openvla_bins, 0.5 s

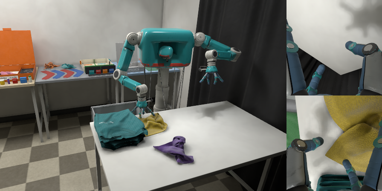R -9 154 1658, 1 94 35, -28 34 -90, 57, tips 0 -36 123, 96 0 109, 0 35 124, -93 0 112. L 523 -96 1608, 3 100 6, -27 -4 96, 60, tips 0 37 123, 95 0 110, 0 -37 123, -95 0 110. Base. Camera 1615, 3 -92 -39

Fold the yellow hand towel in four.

128 124 122 131 135 124 121 128 128 128 128 128 128 128 128 128 126 128 125 128 128 128 128 128 128 122 128 128 128 128 128 128 128 128 128 128 128 128 128 128 128
